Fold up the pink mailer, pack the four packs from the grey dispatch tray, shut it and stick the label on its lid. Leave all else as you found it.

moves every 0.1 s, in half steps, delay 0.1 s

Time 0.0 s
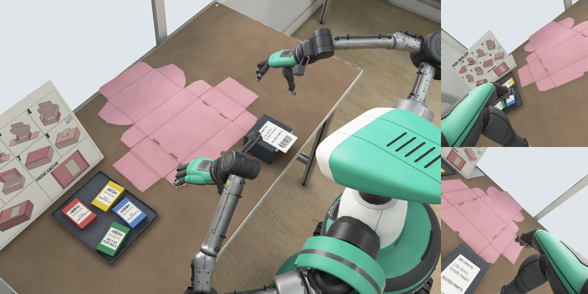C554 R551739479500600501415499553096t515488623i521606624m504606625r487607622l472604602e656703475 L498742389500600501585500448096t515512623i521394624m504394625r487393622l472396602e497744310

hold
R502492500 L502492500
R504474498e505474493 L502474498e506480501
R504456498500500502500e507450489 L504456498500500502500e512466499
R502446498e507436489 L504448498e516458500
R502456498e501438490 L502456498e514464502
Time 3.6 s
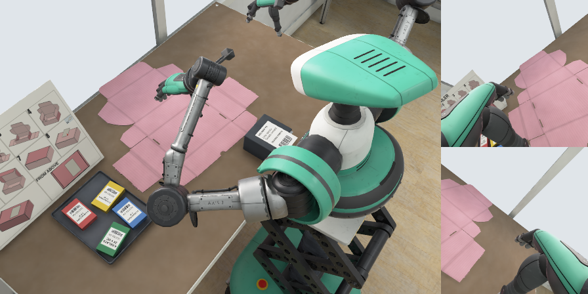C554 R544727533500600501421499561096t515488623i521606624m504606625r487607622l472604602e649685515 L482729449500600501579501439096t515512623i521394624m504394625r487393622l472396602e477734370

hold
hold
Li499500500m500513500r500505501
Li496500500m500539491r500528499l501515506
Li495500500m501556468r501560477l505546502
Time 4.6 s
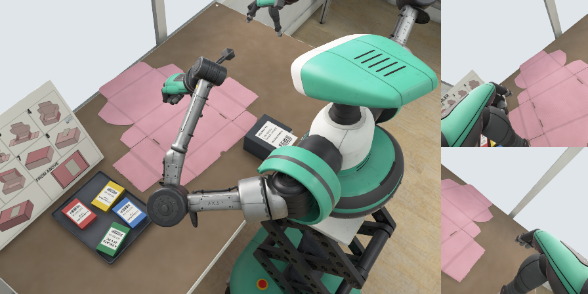C554 R544726532500600501421499561096t515488623i521606624m504606625r487607622l472604602e649685515 L482729449500600501579501439072t515512623i516395624m506456575r491460568l479461564e477734370

Lr499500498l500500496
Ri498500500m500487500r500495501 Ll500499497
Ri496500500m500461491r500472499l501485506
Ri495500500m501444468r501440477l505454502
Rm502455454r502442452l507437477
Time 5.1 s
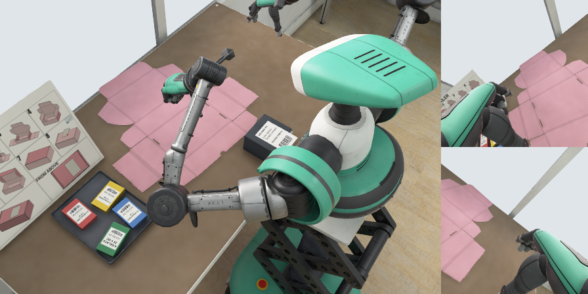C554 R544726532500600501421499561083t515488623i517606624m504565614r485572619l473584609e649685515 L482729449500600501579501439072t515512623i516395624m506456575r490460566l478461560e477734370

Ri498500500m502478461r505468448l506454454
Rr502493469l504483460
Rl501499481
Rm500500498r500500498l500501494
Rr500500498l501500496
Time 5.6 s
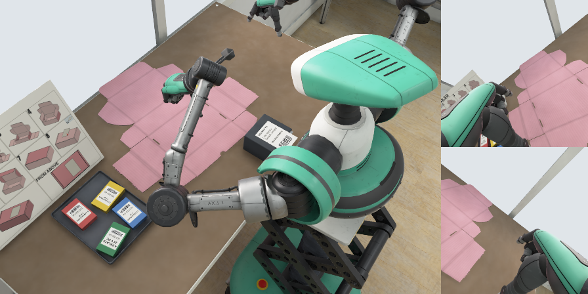C554 R544726532500600501421499561072t515488623i515605624m506544575r490540568l478538563e649685515 L482729449500600501579501439072t515512623i516395624m506456575r490460566l478461560e477734370

Rl500501497e501484488
R500500498e500470480
R502502500498496502500t500504501i500497501e509490489 L494506501502504500500t500496501i499509501
R510510501493480513500t500509502i500491502e534560518 L473524509504516502500t500491501i499514501e503500455
R516518502490468521500t500511501i500489501 L457540515506526503500t500489501i500508501e507508439
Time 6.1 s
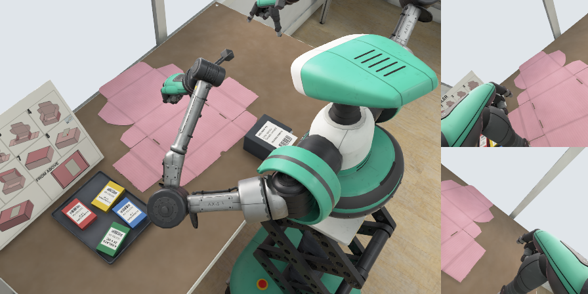C554 R544728532496600499417498556066t515492624i515602625m506544575r490540566l478539560e652687514 L480732449500600502576502435063t515508624i515404625m506456575r490460566l478461560e477734366

R514518500492468521500t500511500i500494500 L459538515506526503500t500494500i500506500e510516450
R508518499494474515500t500503500i500496500 L465532512506522501500t500495500i500503500e510518465
R504516500495476513500t500503500i500496500 L467528508506518501500i500503500
R498522498495472513500t500506501i500491501m500500499r500500499l501500499e471664528 L463536508506522503500t500488501i500511501m500500498r500500498l501500499e511526477
R488534497496464515500t500502500i500498500r499500500l501500500 L455544515506528503500t500496500i500503500m500500499r500499500l501500500e513534476
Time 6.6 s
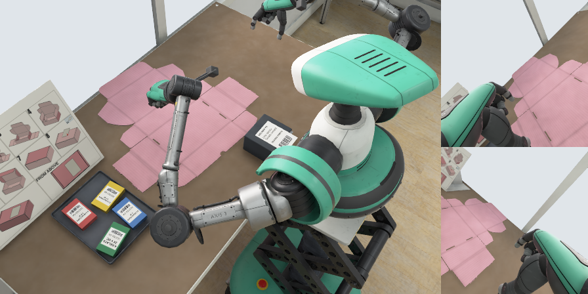C554 R545732531482598490406486532049t515503625i516590626m506544574r490540566l478539559e653725523 L470741453499600507560507421048t515497625i515412626m506456574r490460566l479461559e480739357

R471550497498458514500t500505500i500494500e474576503 L448550516508532503500t499500500i500498500r500500501
R449556494501454512500t500512500i500488500m500500497r500500498l500500498e457548511 L447550514508532503500t500504500m500500501r500500501
R435560492505452507500t500498500i500503500m500500501r501500500l500499500e430554518 L447550512510532503500i500496500
R428562490507452507500r500500501l500500501e411568514 L447550512510534503500
R426564491507452507500t500492499m500500502 L447552512509534505500
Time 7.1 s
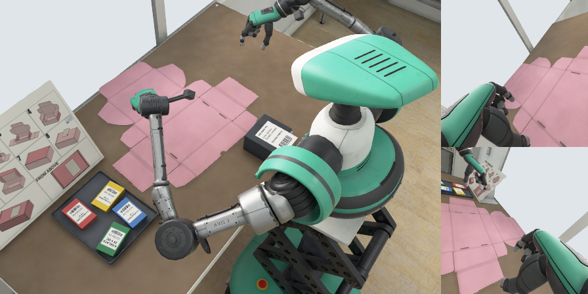C554 R532748530479596483403477491045t515506625i515588626m506544574r490540565l479539559e638744526 L456754457500599515533514407050t515497625i515409626m506456574r490460566l479461560e483746353

R428564490507452509500 L447550514509532505500
R430564490507452509500 L449550512508532503500
R430564490507452507500 L449550510508532503500
R428564490507452507500 L449552508511534505500
R429564492507452509500 L449550508509534505500
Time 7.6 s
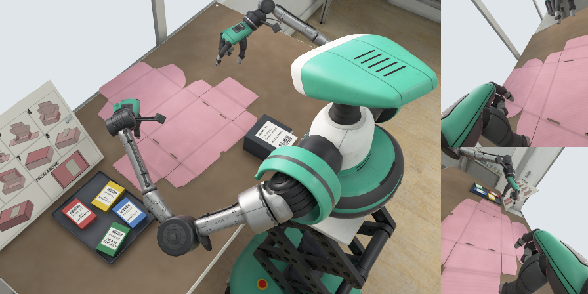C554 R513765528482596479419473448050t515503624i516591626m506544574r490540566l478539560e612755524 L442768461502597522503522403050t515497625i515409626m506456574r490460566l479461560e483751360

R429564492507454509500 L449550508508532503500
R430564490507454509500 L449550508508532503500
R449548492507466507500 L464538504506524503500
R477522497504484504500 L484516502502512504500
R498502500
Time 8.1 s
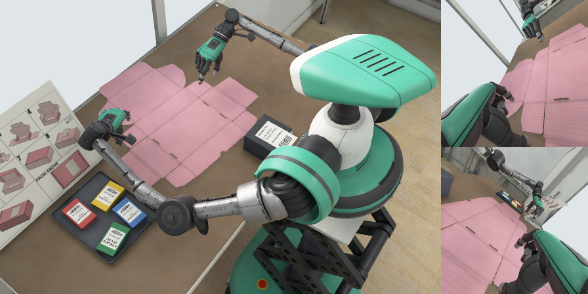C554 R498779526484596477442472423050t515503624i516591626m506544574r490540566l478539560e589754520 L431779463506596527480528406050t515497625i515409626m506456574r490460566l479461560e482751373

hold
hold
hold
hold
R500500500 L500500500
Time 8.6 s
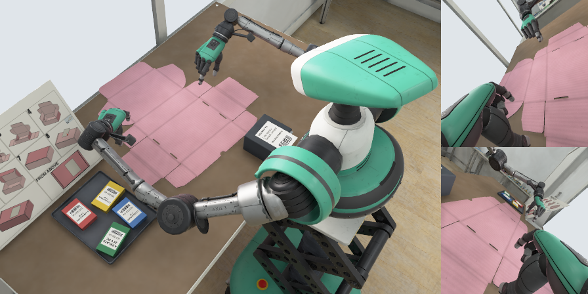C554 R498779526483596478442472423050t515503624i516591626m506544574r490540566l478539560e590754520 L432779463506596527480528406050t515497625i515409626m506456574r490460566l479461560e482751373

L500500500
hold
hold
R496524498 L502522504
R496544498 L507542507
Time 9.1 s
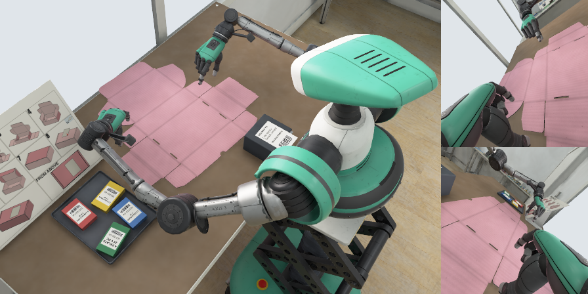C554 R498780526483596478442472423050t515503624i516591626m506544574r490540566l478539560e589754519 L432780463505596527480528406050t515497625i515409626m506456574r490460566l479461560e482751373

R496546496 L507544507
R498532496 L504530504
R500526496 L504524502
R500520496 L504520502
R500518496 L502516500
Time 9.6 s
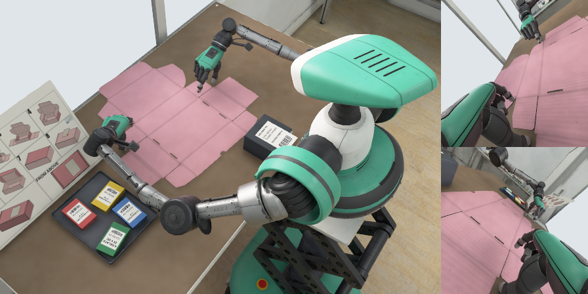C554 R497788525483596479442473423050t515502624i516591626m506544574r490540566l478539560e589757518 L433788465505596527480528406050t514498625i515409626m506456574r490460566l479461560e484754374

hold
Rt501501501 Lt502500500
hold
L500514502
R502516496 L506512503
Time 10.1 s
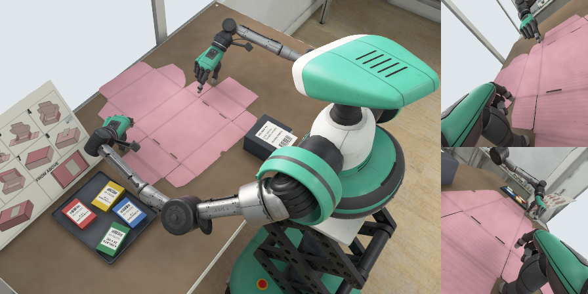C554 R498788525484597480442474423050t514503624i516591626m506544574r490540566l478539560e589757518 L433788464505596526480527406049t514497624i515409626m506456574r490460566l479461560e484754374

R503514494t501501500 L513512505t503500500
R505512491t502501500 L517510506
R505510491 L519508506t507499500
R508510497t505503501 L525508503t509497500
R511510505t507504501 L526508501t510497501
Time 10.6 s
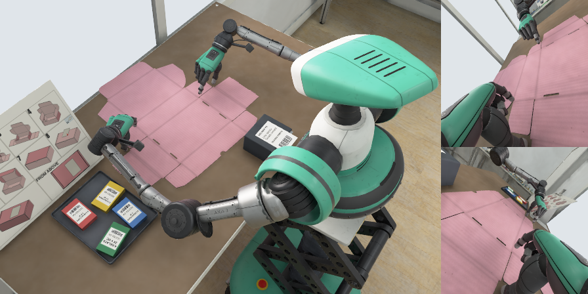C554 R498788524483597480443474422051t510502624i516591626m506544574r490540566l478539560e591758518 L437788465505596526480527406051t511498623i515409626m506456574r490460566l479461560e485756371

R514510513t509503501 L532508500t510497501
R516508516t510501501 L538508500
R516508518t510498501 L542508499t510499501
R516508518t509495500 L540508501e509508471
R516508516t507491500 L536510502
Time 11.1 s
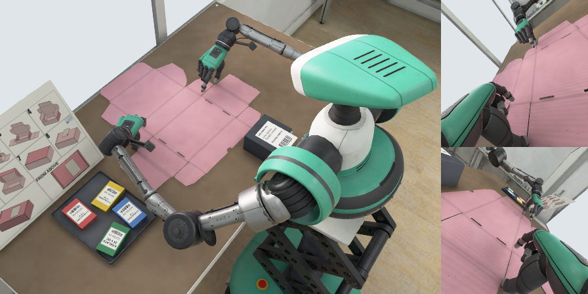C554 R501788528483596479443473423041t516511625i516591626m506544574r490540566l478539560e592757519 L445788465504596527480527406049t514497624i515409626m506456574r490460566l479461560e487759365

R512506517t505489499 L530510500t509500500
R504498516t503487499 L509506495
R496488517t502486499 L489498493t510500500
R492476517t499490499 L479480494
R494466515t496500500 L481464496502502498500t504502500
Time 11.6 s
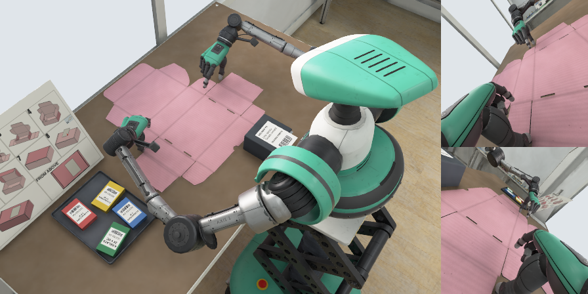C554 R502786532483596478442472423055t521498624i516591626m506544574r490540566l478539560e591755519 L446786464505596527480527406048t523496624i515409626m506456574r490460566l479461560e486758364

R499476512t495504500 L489470493502516500500t495501500
R501492512t496505500 L499488492502530500500t492501500
R501502512 L501500492500538500500
R499502512 L499502492500538500500
R499502512t499501500 L499502492500538500500
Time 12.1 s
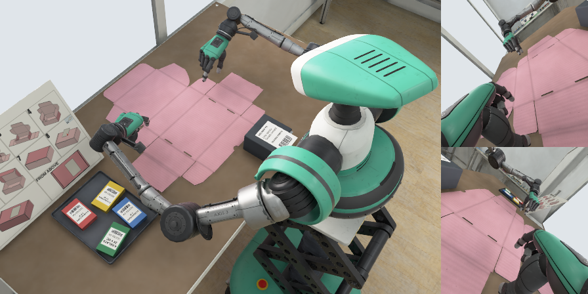C554 R502783535483596478442472423050t516502624i516591626m506544574r490540566l478539560e589752520 L445783462512596525456528414049t516497624i515409626m506456574r490460566l479461560e484754372

R501502510 L501502490500536498500t499500500
R503502506 L501500494500524500500
hold
L500500500498502500500
R500498500 L500500498
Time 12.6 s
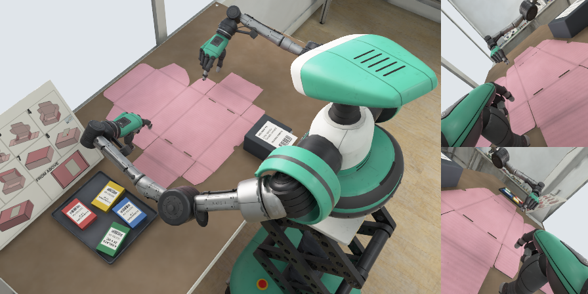C554 R502784536483596478442472423050t515503624i516591626m506544574r490540566l478539560e588751520 L445783460517596523442528424049t515497624i515409626m506456574r490460566l479461560e482750379

hold
Rt500501499i499499499 Lt500499499i500502498
R497500494t501506494i500493490 L492500497t500495494i500508489
R495500489500502500500t501511486i500489483 L487500493500502500500t501489486i501512482
R495500491t501511486i501491487 L489500495t501489485i501508487
Rt499507498i500495500m500500499r500500499l500500499 Lt500493498i500504500m500500499r500500499l500500499
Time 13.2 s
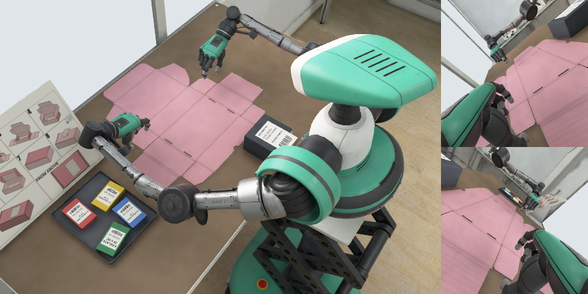C554 R501783535483596478442472424034t516513615i515580613m506544574r490540566l478539560e588752520 L443783459517596522441528424034t516488615i516421611m506456574r490460566l479461560e482749381

Rt499500496i500500497m500499500r501500500 Lt500500496i500500498m500501500r500499500l500501500
Rt498500496i500499496m500499500 Lt498500496r500500501
Rt500500495l501500500 Lt500500494m500500501r500500501
Rt501501497i500500498
Rm500501500r499500500 L502498500l500499500
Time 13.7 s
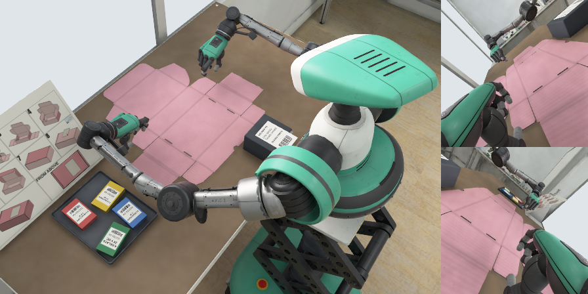C554 R501783535483596478442472424029t515516608i516578608m506543574r491540566l479539559e588752520 L443783459517596522441528424030t515484607i516422608m506457575r490460566l479462560e482749381

R502500500t501500499
hold
hold
hold
R497520494 L504522504
R493540489 L509542507
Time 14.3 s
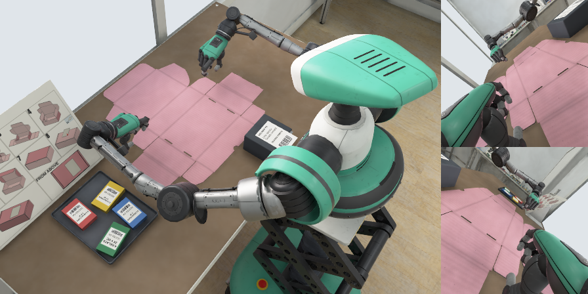C554 R501785535483596478442472424030t516516607i516578607m506544574r490540566l479539559e588753519 L443785460517596522441528424030t516484607i516422608m506456575r490460566l479461560e482750381

R493542489 L509544509
R495532493 L505530507
R498526496 L502526504
R498522496 L502522502
R498512498 L502512502
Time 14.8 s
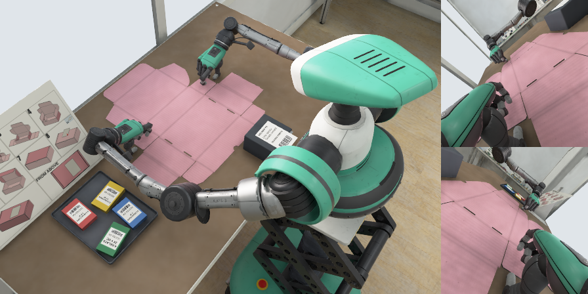C554 R500793533483596478442472424030t516516607i516578607m506544574r490540566l479539559e587755517 L445793461517596522441528424030t516484607i516422608m506456575r490460566l479461560e484752383

R500510498 L502510502
hold
Lt501500500
R498508498 L502508504
R495506495 L505506507t501500500
R491504489t501499500 L509504511
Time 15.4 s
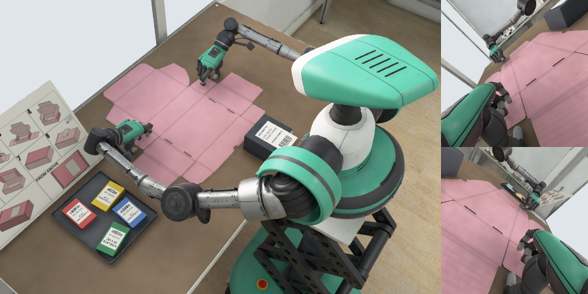C554 R500793533483596479441473423030t516516607i516578607m506544574r490540566l479539559e587755517 L445793462516596522441527424030t515484607i516422608m506456575r490460566l479461560e484752383

R488502485 L512504515
R490502485 L510502513t501500500
R493502491t500499500 L505502509
R495502493
Rt500501500
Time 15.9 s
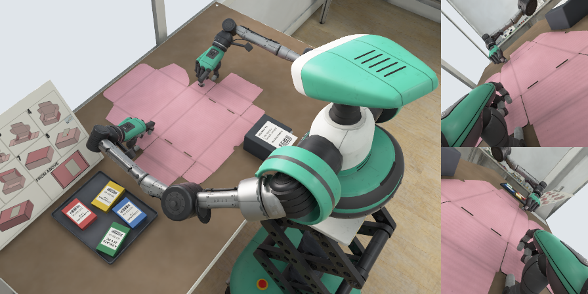C554 R498793531483596479441473424032t516514607i516578607m506544574r490540566l479539559e586756517 L446793463516596522441527424031t516485607i516422608m506456575r490460566l479461560e484753383

Lt500498499
Rt500503499 L504502504
R497498494 L504498504
R497494494 L502494504t500497499
R495488495t499503499e502492504 L502488504
R495484493t499504499 L505484505
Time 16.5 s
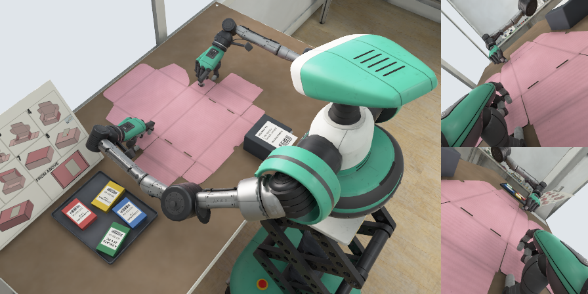C554 R498792531483596479441473424032t517514608i516578607m506544574r490540566l479539559e587755517 L446792463517596522441527424031t517485607i516422608m506456575r490460566l479461560e484753383

R495480491 L507480507
R495480489t499504498 L509480509
R490476487t499505498 L510476513
R490474483 L512474517t499496498
R486472480t499505498 L516472520
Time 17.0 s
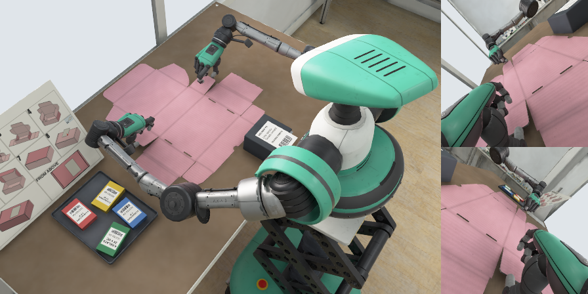C554 R497786530483596479441473424031t516515607i516578607m506544574r490540566l479539559e587754518 L447787464516596522441527424031t517485607i516422608m506456575r490460566l479461560e483752382

R483472476t499505498 L519474522e496494500
R481476472t499505498 L521476526t498496498
R478482470 L522482530t499496498
R476486469 L524486533t499497499
R474490467 L524490535
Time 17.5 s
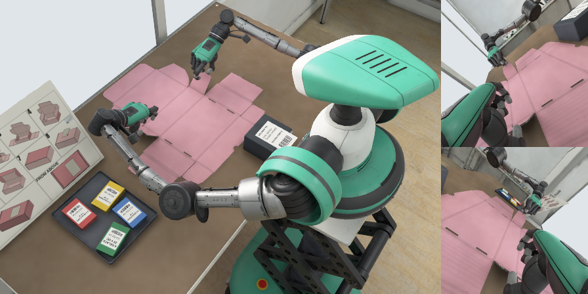C554 R493778524483596479441473424026t515520605i516578607m506544574r490540566l479539559e585752518 L451778469516596522441527424026t515481605i516422608m506456575r490460566l479461560e483750383

R472492467t501498500 L525494537t500501500
R472494465t501497501 L527496539t500502501
R472498465t501496502 L527502539t500503501
R470504463t502495502 L527506539t500504502
R471512463 L527514539t499505502
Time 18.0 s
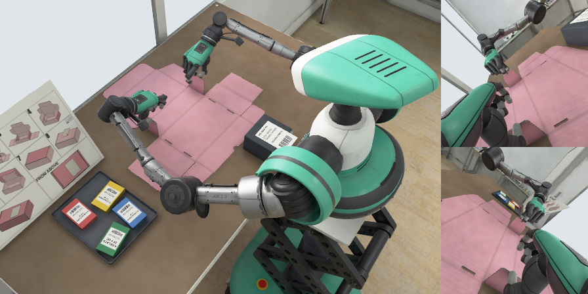C554 R486775516483596479442473423027t515519606i516578607m506544574r490540566l479539559e580752516 L458775478516596522441527424025t516479606i516422608m506456575r490460566l479461560e484750388

R474522465t502495501 L524522535t499506502
R479536472t502495501 L520536530t499506501
R481540476 L517538526t500503500
R488544481 L516544518
R492546487 L511546511
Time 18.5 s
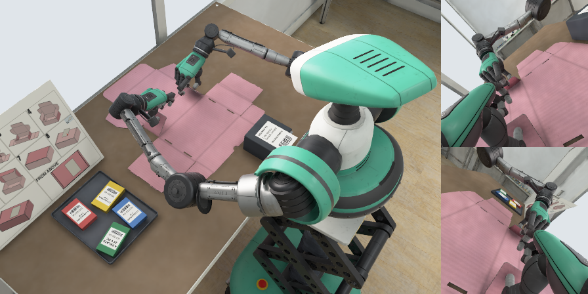C554 R481784509483596478442473424032t517514607i516578607m506544574r490540566l479539559e577755512 L464784486517596522441528424032t515486607i516422608m506456575r490460566l479461560e486754392

R495544493t499500500 L505544505t501500500
R498538498 L500540502
R500524500 L500524500t501499499
R502504500t499501499 L500504498
R505478507 L495480493t500499499
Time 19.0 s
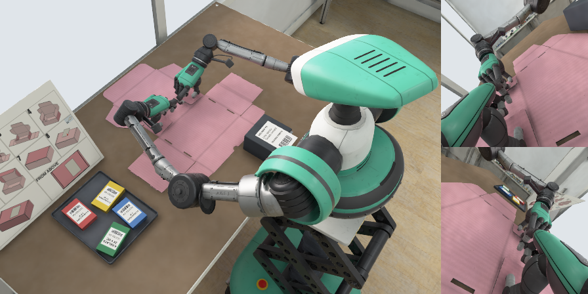C554 R480791508483596479442473423031t516515607i516578607m506544574r490540566l479539559e577757510 L464791486517596522441528424030t516484607i516422608m506456575r490460566l479461560e488756393

R510450515e510482519 L490450487e486482484
R514430518 L486430482
R516428518 L488428481
R514428518 L488428481
R517434522 L483432478
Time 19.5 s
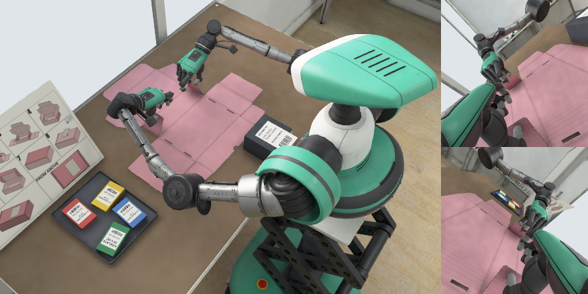C554 R484775512483596478442472424030t515516607i516578607m506544574r490540566l479539559e579752515 L461775482517596522441528424030t516484607i516422608m506456575r490460566l479461560e484750389

R534454546 L464452454
R555476570 L449476427
R573488570 L453488411
R583492553 L473492407
R590498510e585524524 L516498412e503518409
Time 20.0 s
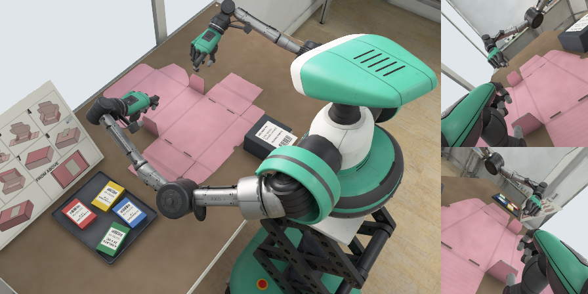C554 R499768527483596478442472424030t515516607i516578607m506544574r490540566l479539559e589751521 L451768464517596523441528424030t516484607i516422608m506456575r490460566l479461560e481748378

R593504469 L557504419
R596508446 L580508424
R596508442 L582508426
R594510445 L580510426
R592510445 L578510426
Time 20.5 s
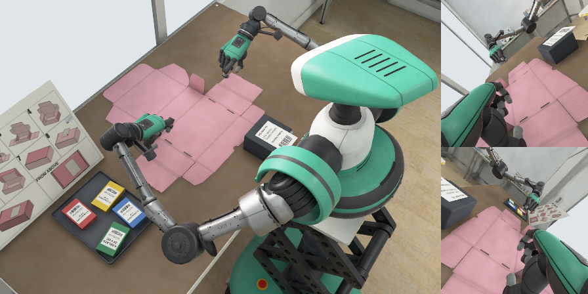C554 R524770515483596479442473423030t515516607i516578607m506544574r490540566l479539559e618759523 L469770443516596523441528424030t516484607i516422608m506456575r490460566l479461560e488754349

R592512445e612490491 L578514426e540472393
R588522447 L574522431
R562552463 L555552453
R532578480 L529578476
R509560493 L509560493
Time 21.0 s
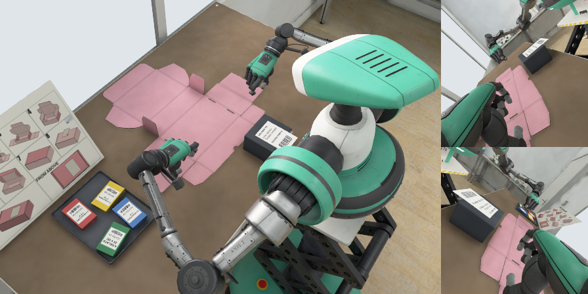C554 R542780503483596478442472423030t515516607i516578607m506544574r490540566l479539559e641757518 L485780428517596523441528424030t516484607i516422608m506456575r490460566l479461560e498748327

L500522498498500500500
hold
hold
R502500500500502500500
hold
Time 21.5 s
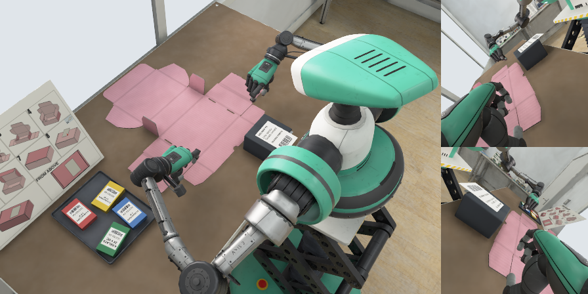C554 R542783503483596478442472424030t515516607i516578607m506544574r490540566l479539559e642758518 L485783427516596522441527424030t516484607i516422608m506456575r490460566l479461560e498748327

R498510498 L500512502
R493526491 L505530505
R490536487 L507538505
R493534491 L507534505
R495528495 L505528505
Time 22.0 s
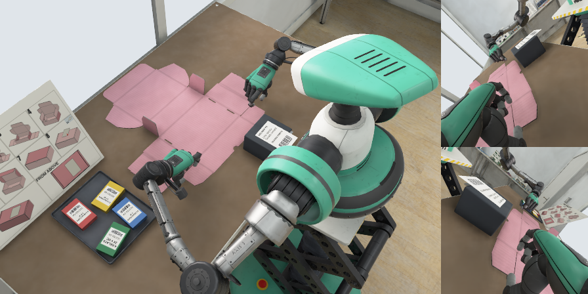C554 R541790501483596478441472424030t515516607i516578607m506544574r490540566l479539559e641761516 L486790429517596522441527424030t516484607i516422608m506456575r490460566l479461560e499751328

R497524494 L503522506
R497518492 L505516505
R493508491 L507508507
R491500489 L509502509
R491498489 L510500513
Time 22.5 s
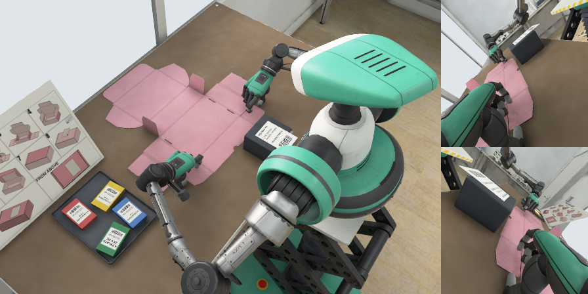C554 R539794499483596478441472424030t515516607i516578607m506544574r490540566l479539559e640763515 L487794430516596522441527424030t516484607i516422608m506456575r490460566l479461560e499754329

R495500491 L507500511t500501500
R497500494
Lt499499500
Rt501502499
Lt499497499
R498500496 L504500504
R497496494t501503499 L504496504
R497490494t500503499 L504490504t499497499
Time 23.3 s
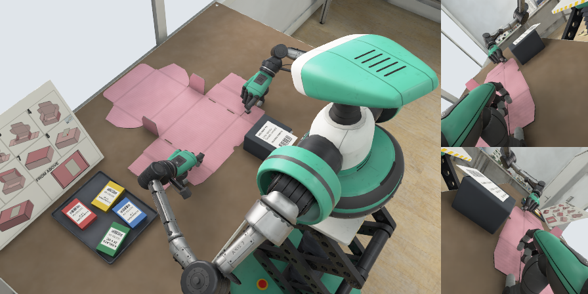C554 R539793499483596479441473424031t516515607i516578607m506544574r490540566l479539559e640763515 L487793431516596521441527423032t517486607i516422608m506456575r490460566l479461560e499754330

R497486494 L504488504t499496499
R497486492 L507484505t498496498
R495482493t499504498 L507482507t498495498
R495478489 L509478511
R492476487 L512476513
